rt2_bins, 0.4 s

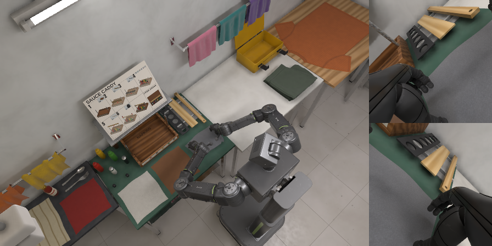R 527 -80 54, 0 0 -100, 100 0 0, 53, tips 12 6 104, 17 71 105, 3 72 105, -11 72 102, -23 74 92. L 527 97 54, 0 0 -100, -100 0 0, 53, tips 12 -6 104, 18 -72 105, 4 -72 105, -10 -72 102, -23 -74 92. Base. Camera -124 503 1821, 43 -23 -87, -63 -77 -10

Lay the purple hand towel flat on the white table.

0 128 128 118 128 128 128 87 128 128 128 128 128 128 128 128 128 128 128 128 128 128 128 128 128 118 128 128 128 88 128 128 128 128 128 128 128 128 128 128 128 128 128 128 128 128 128 128
